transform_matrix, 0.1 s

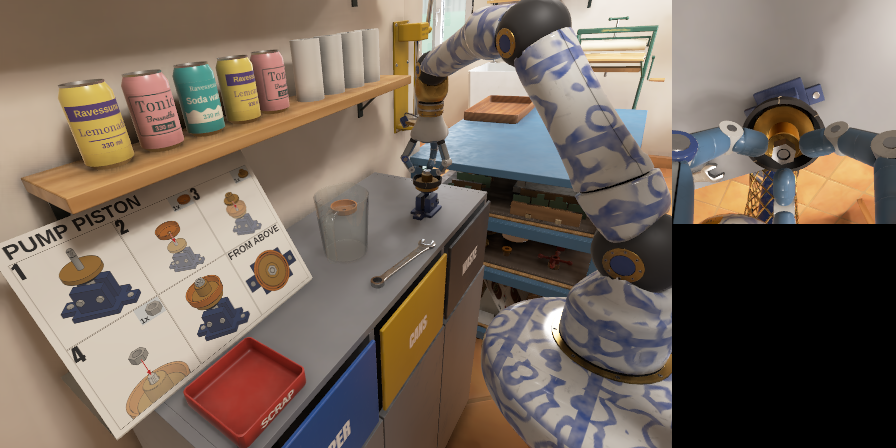R 520 -248 111, 2 -1 -100, -71 -70 -1, 28, tips 0 -22 133, 19 11 132, -19 11 132. Base. Camera 62 588 485, 61 -64 -48, -75 -66 -8
matrix: 0.701 -0.713 0.019 0.520 -0.713 -0.701 -0.006 -0.248 0.017 -0.010 -1.000 0.111; gripper: 0.028; thumb: 0.000 -0.022 0.133; index: 0.019 0.011 0.132; middle: -0.019 0.011 0.132
base: 0.000 0.000 0.000

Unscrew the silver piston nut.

matrix: 0.292 -0.956 0.016 0.520 -0.956 -0.292 -0.005 -0.248 0.010 -0.014 -1.000 0.111; gripper: 0.020; thumb: 0.000 -0.016 0.133; index: 0.015 0.009 0.132; middle: -0.015 0.008 0.132
